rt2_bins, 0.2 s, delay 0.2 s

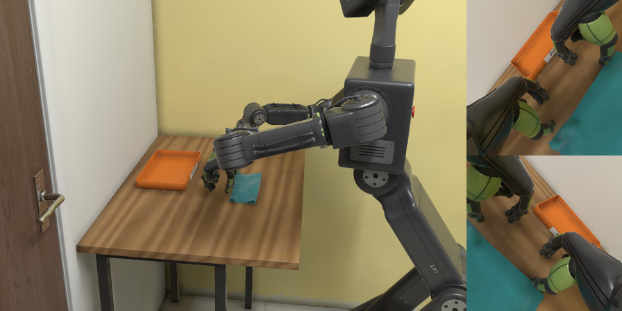R 510 -177 29, -1 0 -100, 90 43 -1, 45, tips 15 17 125, 23 77 126, 6 77 125, -10 40 66, -22 39 60. L 487 -44 31, -2 0 -100, -98 19 2, 39, tips 15 -20 124, 24 -74 125, 6 -74 125, -10 -40 66, -22 -39 59. Base. Camera -39 1510 821, 27 -88 -38, -95 -30 0

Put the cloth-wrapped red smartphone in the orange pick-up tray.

0 114 135 131 128 128 118 11 128 128 128 128 128 128 128 128 128 128 128 128 128 128 128 134 154 141 129 127 130 148 128 128 128 128 128 128 128 128 128 128 128 128 128 128 128 128 128 128
